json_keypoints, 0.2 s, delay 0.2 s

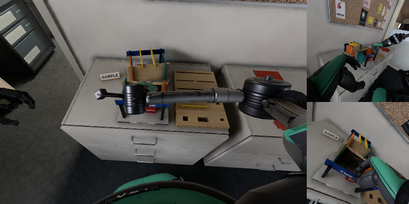R 428 -63 871, 8 -5 -100, 93 -36 9, 1, tips 14 37 125, 24 52 126, 6 54 125, -10 43 55, -22 42 51. L 414 312 949, -42 -64 -64, -74 65 -17, 45, tips 15 -17 125, 24 -77 125, 6 -77 126, -10 -41 66, -21 -39 60. Base. Head -14 50. Camera 113 -19 1319, 55 -16 -82, -25 -97 2
{"right": {"points": [418.7, -57.3, 990.0, 418.5, -59.0, 869.6, 438.0, -66.6, 871.5], "thumb": [13.9, 37.0, 124.7], "index": [23.9, 52.2, 125.6], "middle": [5.6, 53.8, 124.9], "ring": [-9.9, 42.8, 55.5], "little": [-22.0, 42.2, 50.6]}, "left": {"points": [464.8, 389.3, 1025.5, 390.4, 333.2, 943.3, 438.2, 290.9, 954.4], "thumb": [15.0, -16.9, 124.7], "index": [23.9, -76.7, 125.3], "middle": [6.0, -76.8, 125.8], "ring": [-9.7, -40.6, 66.3], "little": [-21.1, -38.6, 60.1]}, "base": [0.0, 0.0, 0.000], "head": [-0.250, 0.869]}

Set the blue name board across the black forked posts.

{"right": {"points": [419.0, -57.2, 978.2, 419.3, -59.1, 857.8, 437.9, -66.3, 859.6], "thumb": [16.5, 52.0, 119.5], "index": [21.6, 43.3, 122.1], "middle": [5.8, 48.7, 122.4], "ring": [-10.0, 42.7, 55.6], "little": [-21.6, 42.2, 50.6]}, "left": {"points": [464.8, 389.4, 1025.5, 390.3, 333.3, 943.3, 438.2, 290.9, 954.4], "thumb": [15.1, -17.0, 124.8], "index": [23.9, -77.1, 125.2], "ring": [-9.8, -40.7, 66.5], "little": [-20.9, -38.6, 60.0]}, "head": [-0.249, 0.869]}
